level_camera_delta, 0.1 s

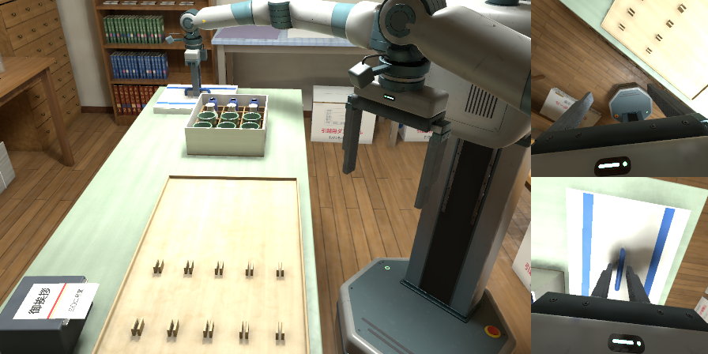R -258 588 1565, 0 100 0, 4 0 100, 32. L 195 375 590, 0 100 0, -68 0 73, 128. Base. Camera 632, 0 53 85, 100 0 0

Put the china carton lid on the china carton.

R499500500500500500468 L500500500500500500500 B500500500
